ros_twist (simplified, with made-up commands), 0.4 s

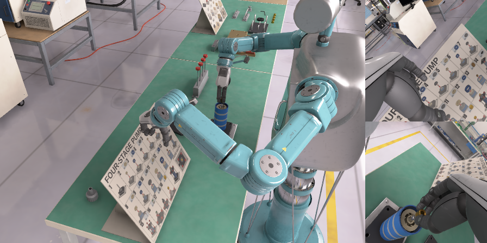R 381 -58 997, 0 0 -100, 2 100 0, 6, tips 15 36 124, 24 57 126, 6 57 125. L 506 386 1108, -5 -13 -99, -94 34 0, 44, tips 15 -6 124, 15 -87 125, 6 -44 74. Base. Camera 191 1106 1783, 24 -75 -62, -95 -30 0

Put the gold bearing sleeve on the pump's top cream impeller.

right_twist: {linear: {x: 0.000, y: -0.006, z: -0.044}, angular: {x: 0.03, y: 0.06, z: 0.00}}
right_gripper: {position: 0.000}
right_thumb: {thumb_x: 0.000, thumb_y: 0.000, thumb_z: 0.000}
right_index: {index_x: 0.000, index_y: 0.000, index_z: 0.000}
right_middle: {middle_x: 0.000, middle_y: 0.000, middle_z: 0.000}
left_twist: {linear: {x: 0.000, y: 0.000, z: 0.000}, angular: {x: 0.00, y: 0.00, z: 0.00}}
left_gripper: {position: 0.044}
left_thumb: {thumb_x: 0.000, thumb_y: 0.000, thumb_z: 0.000}
left_index: {index_x: 0.000, index_y: 0.000, index_z: 0.000}
left_middle: {middle_x: 0.000, middle_y: 0.000, middle_z: 0.000}
cmd_vel: {linear: {x: 0.000, y: 0.000}, angular: {z: 0.000}}
